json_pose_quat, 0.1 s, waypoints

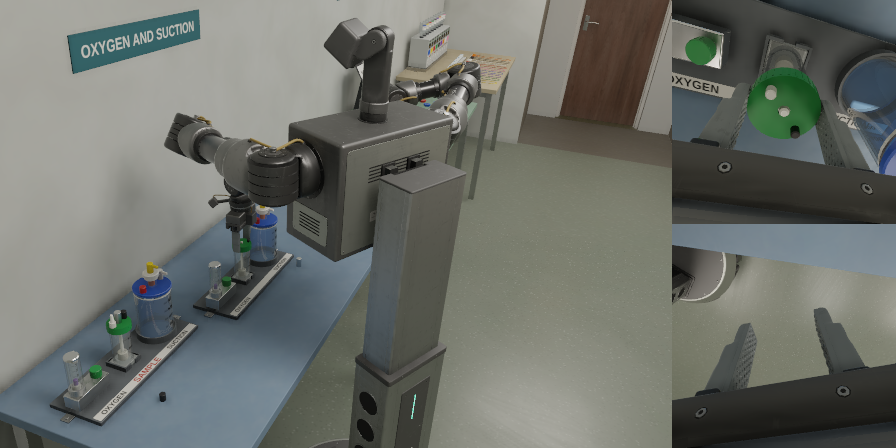R 358 -399 284, 0 0 -100, 75 -66 0, 52. L 515 47 140, 0 0 -100, 50 -87 0, 58. Base. Camera -844 939 1052, 65 -61 -46, -67 -74 6
{"right": {"position": [0.358, -0.399, 0.284], "rotation": [0.000, -0.912, -0.410, 0.002], "gripper": 0.052}, "left": {"position": [0.515, 0.047, 0.140], "rotation": [0.001, 0.966, 0.258, -0.001], "gripper": 0.058}, "base": [0.000, 0.000, 0.000]}

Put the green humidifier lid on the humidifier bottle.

{"left": {"position": [0.514, 0.048, 0.140], "rotation": [0.000, 1.000, -0.018, -0.001], "gripper": 0.049}, "base": [0.000, 0.000, 0.001]}
